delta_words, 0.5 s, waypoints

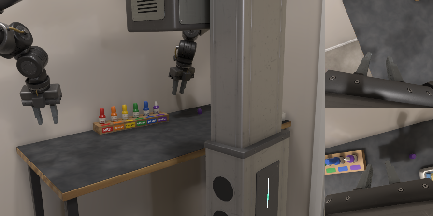R 60 296 1564, -20 94 29, 82 0 57, 32. L -378 277 1069, -2 93 37, 100 0 6, 38. Base. Camera 425, -1 23 97, 100 4 0

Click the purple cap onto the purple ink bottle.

R right 101 down 49 away 56 tipnear 1 cw 9 L right 0 B500500500
